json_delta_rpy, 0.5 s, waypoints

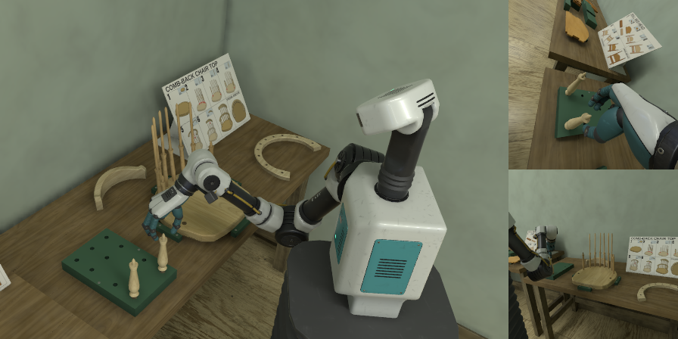R 483 -241 192, 2 2 -100, 87 48 3, 38, tips 15 20 124, 24 73 125, 6 73 125, -10 40 66, -22 39 60. Base. Camera 348 838 1244, -6 -80 -60, -99 -1 12

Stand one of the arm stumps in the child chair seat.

{"arm": {"position": {"x": 0.6, "y": 0.1, "z": -40.1}, "rotation": {"roll": 0.0, "pitch": -0.1, "yaw": 0.0}, "grip": 0.28, "thumb": {"thumb_x": 0.0, "thumb_y": 5.5, "thumb_z": 0.0}, "index": {"index_x": 0.0, "index_y": -5.0, "index_z": 0.0}, "middle": {"middle_x": 0.0, "middle_y": -5.4, "middle_z": 0.0}, "ring": {"ring_x": 0.0, "ring_y": 0.1, "ring_z": -0.4}, "little": {"little_x": 0.2, "little_y": 0.0, "little_z": 0.1}}}
